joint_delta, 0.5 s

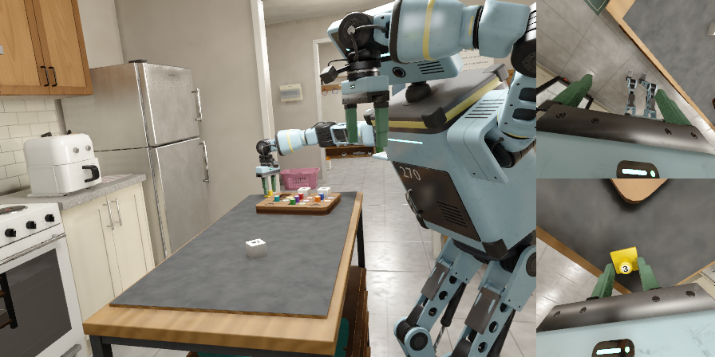R joints 110 79 -95 43 -83 82 -153, 378 -781 879, -1 0 -100, 90 44 -1, 40. L joints -8 132 63 104 128 -98 50, 422 263 1188, 0 0 -100, 0 -100 0, 110. Torso joints 410. Base. Camera 814 999 1275, -23 -96 -18, -96 25 -10

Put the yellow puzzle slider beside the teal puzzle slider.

R502501502502497503501474 B500500500
